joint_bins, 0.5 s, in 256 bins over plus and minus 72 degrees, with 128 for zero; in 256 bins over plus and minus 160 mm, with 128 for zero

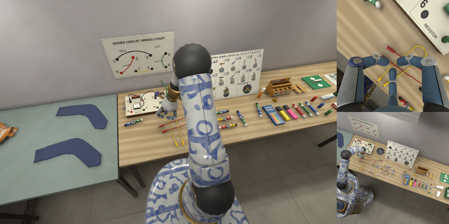R joints -1 43 -7 105 32 40 48, 516 26 87, -1 26 -96, 19 -95 -26, 20, tips 0 -18 133, 15 9 133, -16 9 132. Torso joints 577. Base. Head -14 53. Camera 13 133 813, 58 -15 -80, -24 -97 0

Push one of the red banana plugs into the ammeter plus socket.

131 136 130 124 132 127 126 36 128 128 128 128 128 128 128 128 128 128 128 128 128 128 128
